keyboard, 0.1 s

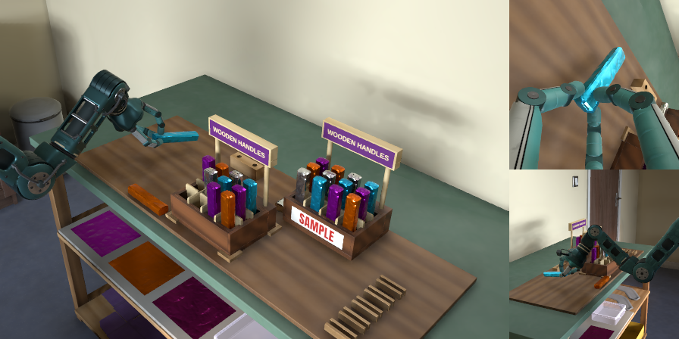R -247 734 1295, 59 72 37, 77 -35 -54, 20, tips 0 -22 152, 7 4 149, -21 12 152. Base. Camera 834, 1 55 84, 100 -2 0

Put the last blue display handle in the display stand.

> d1 r4 s7 k1 q2 l2 x15 thumb -1 0 0
